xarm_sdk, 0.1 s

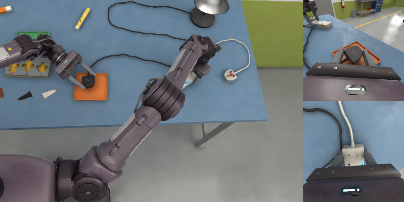R 502 -624 23, 0 0 -100, -82 -57 0, 57. L 469 -193 43, -57 -76 -32, -77 63 -11, 56. Camera 15 -307 999, 35 -13 -93, -7 -99 11
right.set_servo_cartesian([501.7, -623.5, 22.5, -179.9, -0.3, -55.5])
right.set_gripper_position(443)
left.set_servo_cartesian([468.9, -192.9, 43.3, -160.4, -70.1, -147.6])
left.set_gripper_position(435)

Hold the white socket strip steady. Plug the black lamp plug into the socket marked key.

right.set_servo_cartesian([498.3, -605.3, 22.8, -179.9, -0.2, -55.0])
right.set_gripper_position(367)
left.set_servo_cartesian([465.9, -205.0, 65.4, -164.1, -69.4, -142.7])
left.set_gripper_position(358)
